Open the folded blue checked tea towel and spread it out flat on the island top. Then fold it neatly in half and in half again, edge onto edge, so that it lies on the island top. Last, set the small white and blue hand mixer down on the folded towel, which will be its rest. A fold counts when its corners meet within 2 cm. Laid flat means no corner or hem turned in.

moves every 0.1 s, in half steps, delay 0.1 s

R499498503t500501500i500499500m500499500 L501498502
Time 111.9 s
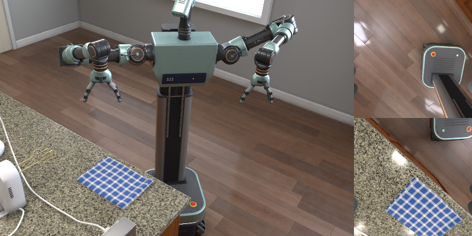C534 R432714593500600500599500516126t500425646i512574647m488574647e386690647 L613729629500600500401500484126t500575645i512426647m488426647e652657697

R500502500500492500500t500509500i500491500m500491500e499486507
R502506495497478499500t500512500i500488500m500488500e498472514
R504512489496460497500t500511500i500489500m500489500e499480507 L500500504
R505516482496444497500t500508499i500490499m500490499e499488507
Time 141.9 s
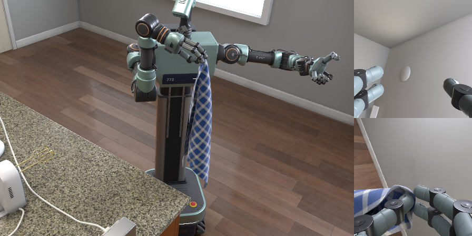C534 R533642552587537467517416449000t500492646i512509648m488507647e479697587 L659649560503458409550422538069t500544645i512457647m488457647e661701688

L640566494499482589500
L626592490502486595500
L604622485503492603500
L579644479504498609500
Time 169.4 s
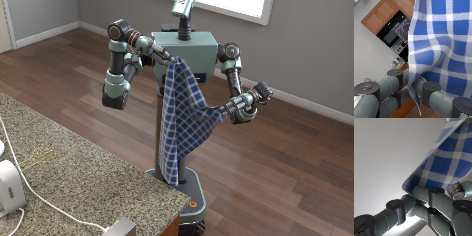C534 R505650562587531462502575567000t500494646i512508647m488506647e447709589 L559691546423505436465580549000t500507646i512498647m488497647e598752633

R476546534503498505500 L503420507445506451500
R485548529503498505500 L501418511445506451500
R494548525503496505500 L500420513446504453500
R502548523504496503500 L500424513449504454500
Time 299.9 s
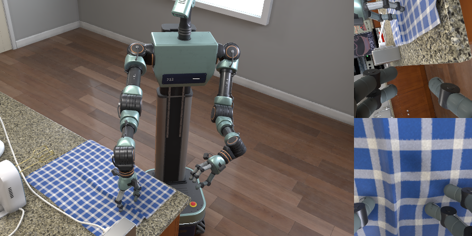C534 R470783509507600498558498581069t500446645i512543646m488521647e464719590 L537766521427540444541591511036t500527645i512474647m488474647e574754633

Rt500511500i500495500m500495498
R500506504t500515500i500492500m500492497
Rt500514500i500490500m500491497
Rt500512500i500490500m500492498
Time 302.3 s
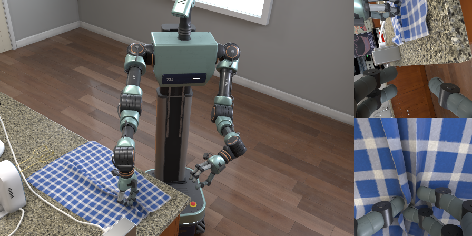C534 R470783509506600497558499581005t500482643i512512644m488495644e464719590 L537766521427540444541591511036t500527645i512474647m488474647e574754633

R501498506
R502496508i500499500
R502492508t500504499i500499500
R502488508
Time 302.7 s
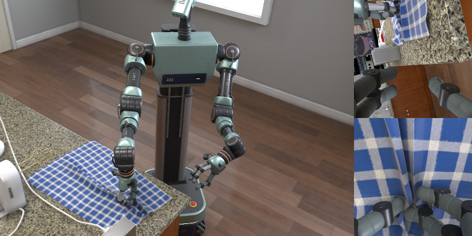C534 R470783509506600497558498581004t500482643i512512644m488495644e464720590 L537766521427540444541590511036t500527645i512474647m488474647e574754633

R501486506i500499500
R501484506t500504499
R502474508
R503464512i500499500
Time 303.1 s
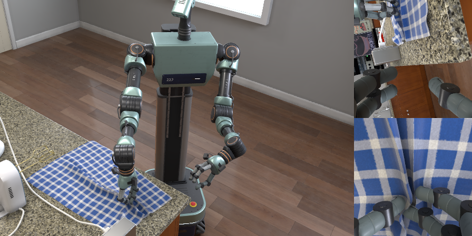C534 R470780509506600497558498581003t500483643i512511644m488495644e464721591 L537766521427540444541590511036t500527645i512474647m488474647e574754633

R506454513t500504499
R507448514
R507450514
R505456511t500505499
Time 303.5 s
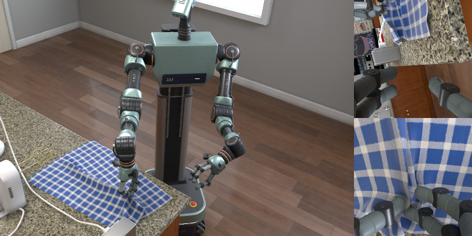C534 R471771511506600497558499581003t500483643i512510644m488495645e464724592 L537766521427540444541590511036t500527645i512474647m488474647e574754633

R503474507i500499500
hold
hold
Rt500505498i500499500
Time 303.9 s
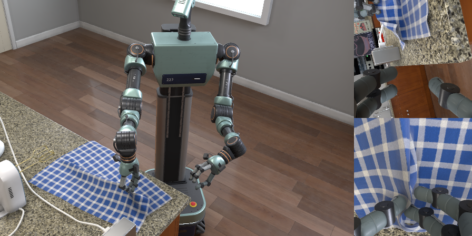C534 R471767511506600497558498581002t500484644i512509644m488496645e464724592 L537766521427540444541590511036t500527645i512474647m488474647e574754633

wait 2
R499498503
R489504492494500501500
R479510479488500503500
R473516471487500504500
R471516467484500503500
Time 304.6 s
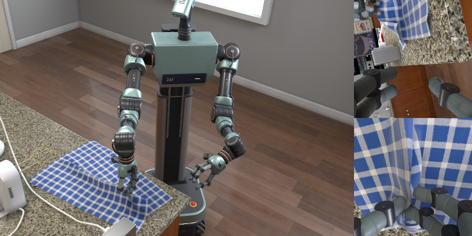C534 R469768509505600493558502581001t500484644i512508644m488496645e463724592 L537766521427540444541590511036t500527645i512474647m488474647e574754633

R470516470482500504500
R474514475485500505500
R486506485
hold
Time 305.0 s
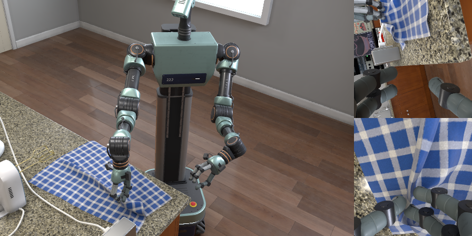C534 R463772501502598483558513580001t500484644i512508644m488496645e461723591 L537766521427540444541590511036t500527645i512474647m488474647e574754633

R500498504498500501500
hold
hold
R502496504
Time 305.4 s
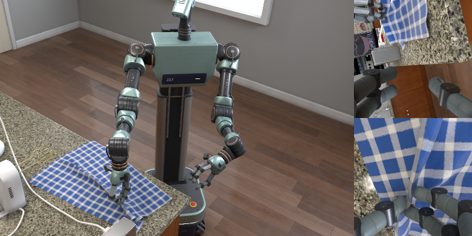C534 R462773500502598481558514580001t500484644i512508644m488496645e461723591 L537766521427540444541590511036t500527645i512474647m488474647e574754633

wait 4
Rt500503499i500501501m500500499
Rt500499501i500506502m500511501
Rt500496501i500510502m500518501
Rt500494502i500510502m500519502
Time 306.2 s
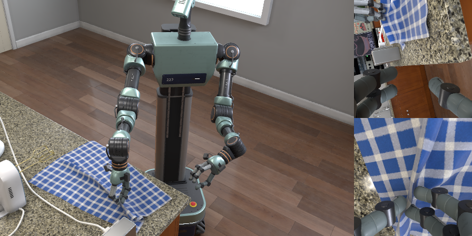C534 R462772500502598481558514580003t500485644i512510645m488498645e461723591 L537766521427540444541590511036t500527645i512474647m488474647e574754633

Rm500516501
Rt500498501
hold
hold
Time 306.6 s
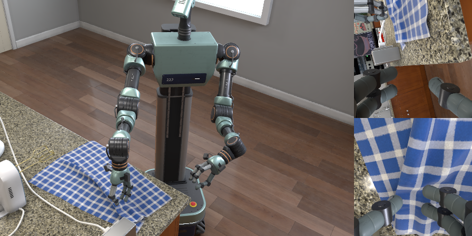C534 R462772500502598481558514580023t500479645i512519646m488518646e461723591 L537766521427540444541590511036t500527645i512474647m488474647e574754633

hold
hold
R500484504
R500464504
R512450510504502498500
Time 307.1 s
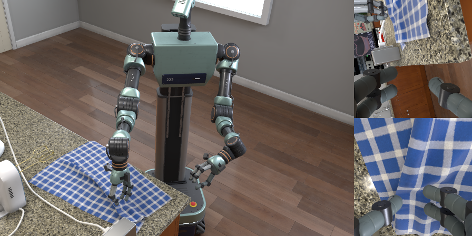C534 R462772500502598481558514580024t500479646i512520647m488520646e461723591 L537766521427540444541590511036t500527645i512474647m488474647e574754633

R527448518510504497500
R545464529515504495500
R561486539522504491500
R566512539522502491500
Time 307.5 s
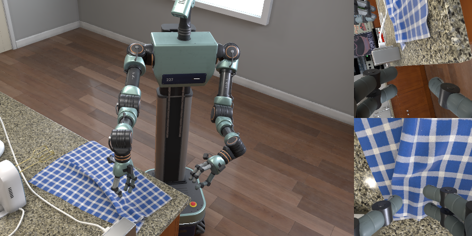C534 R467762503504599487560508580024t500479646i512520647m488520646e463718590 L537766521427540444541590511036t500527645i512474647m488474647e574754633

R562528536517502494500
R545534529509502496500
R530534521
R516524514
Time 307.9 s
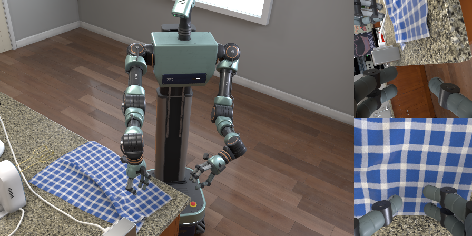C534 R480768510508600500561495579024t500479646i512520647m488520646e468719590 L537766521427540444541590511036t500527645i512474647m488474647e574754633

hold
hold
hold
R500498504
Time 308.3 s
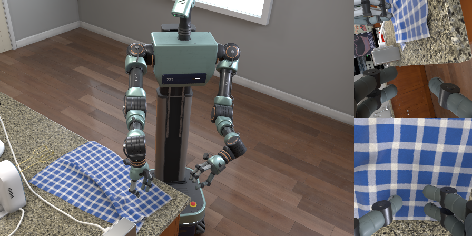C534 R482771512509600500561495579024t500479646i512520647m488520646e469722591 L537766521427540444541590511036t500527645i512474647m488474647e574754633

R500504504
R501524502
R500542500
R500544500500498500500
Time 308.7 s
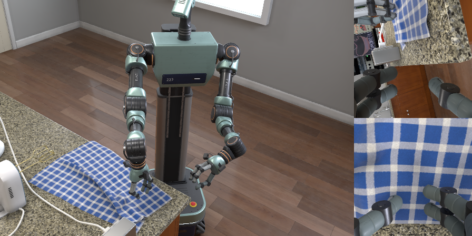C534 R482775511509600500561494579024t500479646i512520647m488520646e469722591 L537766521427540444541590511036t500527645i512474647m488474647e574754633

R500534500
R501516502
hold
hold
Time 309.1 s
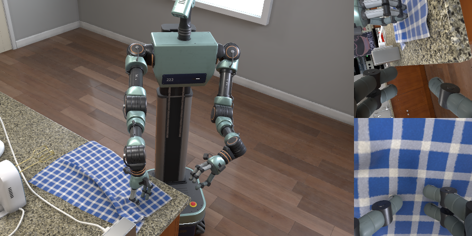C534 R482781510509600500561494579024t500479646i512520647m488520646e470720590 L537766521427540444541590511036t500527645i512474647m488474647e574754633

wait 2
R501502506
R501508506
R499510507
R500506504498500501500
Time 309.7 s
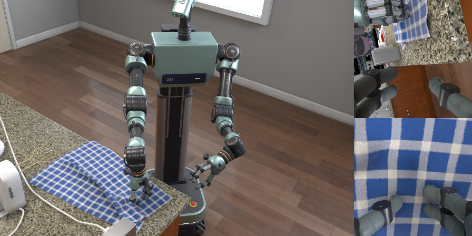C534 R482783511509600500561494579023t500479645i512520647m488520646e470720590 L537766521427540444541590511036t500527645i512474647m488474647e574754633

R499510507
R501496506
R501496506t500498501
hold
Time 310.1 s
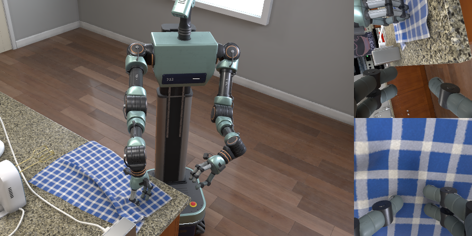C534 R482782511508600499561495579023t500480645i512520647m488520646e470720591 L537766521427540444541590511036t500527645i512474647m488474647e574754633

Rt500499500
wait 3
R499504507
R499508507
R499510507
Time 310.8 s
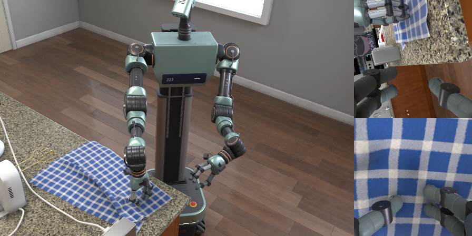C534 R482783510509600499561495579023t500480645i512520647m488520646e470720591 L537766521427540444541590511036t500527645i512474647m488474647e574754633

R503510510t500498501
R509508518503498501500
R516510523504494503500
R521510530504494503500t500500501
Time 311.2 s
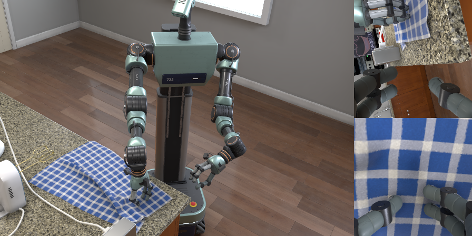C534 R482783511508600499560496580025t500478645i512520646m488520646e470722591 L537766521427540444541591511036t500527645i512474647m488474647e574754633

R525510532504494500500
R525510532504492500500t500503500i500499500m500499500
R524510531505492502500t500507498i500496499m500496499
R521510530505494502500t500511496i500493498m500494498
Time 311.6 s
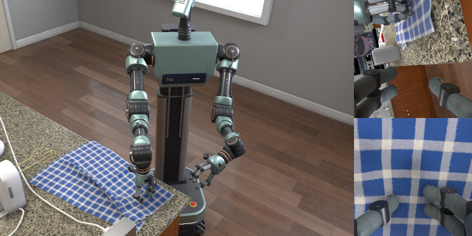C534 R486783515506600499557497582028t500475646i512520647m488520646e472729595 L537766521427540444541590511036t500527645i512474647m488474647e574754633

R521510530504494500500t500504499i500501500m500501500
R521508530504492500500m500503501
R521506530503492501500t500498502i500506502
R521508530503494501500
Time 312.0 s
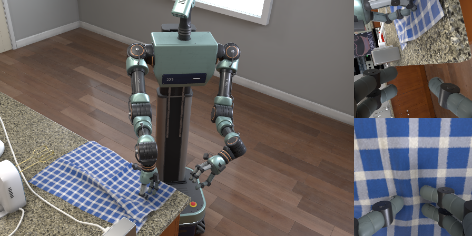C534 R490783520504600501553497585021t500480645i512517646m488518646e475734598 L537766521427540444541590511036t500527645i512474647m488474647e574754633

R521510530504494500500i500504501
R519510531504492500500
R519512531504492500500t500503500
R520510532504492500500
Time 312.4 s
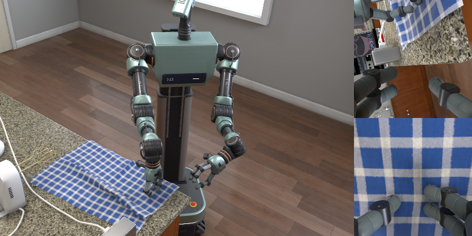C534 R493783525502600501549498587027t500477646i512521647m488520646e477739601 L537766521427540444541590511036t500527645i512474647m488474647e574754633

R520510532504492500500t500504499i500501500
R519510531504492500500i500499500
R519510531504492500500t500505499
R519510531504494500500
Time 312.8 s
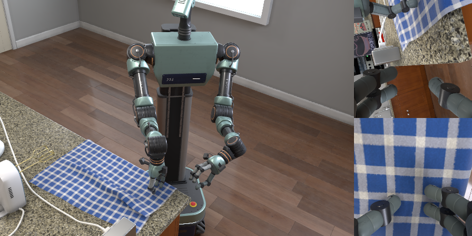C534 R497783530501600501544498590026t500477646i512521647m488520646e480743605 L537766521427540444541590511036t500527645i512474647m488474647e574754633

R516508528504494498500
R511508519
hold
hold
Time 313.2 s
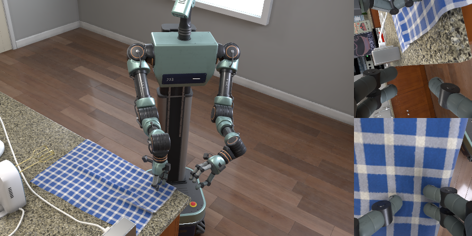C534 R499783534501600502541498591024t500479645i512520646m488520646e482746608 L537766521427540444541591511036t500527645i512474647m488474647e574754633

hold
Rt500503500
hold
hold
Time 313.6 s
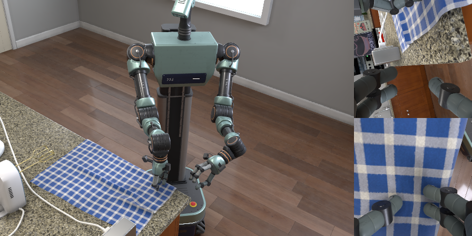C534 R499783533501600502541498591024t500479645i512520647m488520646e482745608 L537766521427540444541590511036t500527645i512474647m488474647e574754633

hold
hold
hold
hold
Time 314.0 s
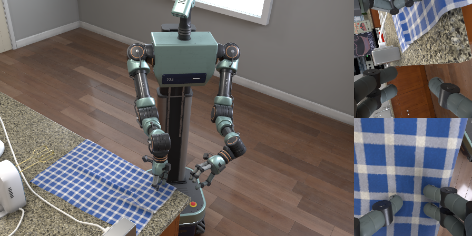C534 R499783533501600502541498591023t500479646i512520647m488520646e482745608 L537766521427540444541590511036t500527645i512474647m488474647e574754633

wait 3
Rt500502499
hold
R501494502502500499500t500494499i500509500m500507500
R502484504t500486500i500517500m500515500
R497474499
R489468487502502499500i500507500m500508500
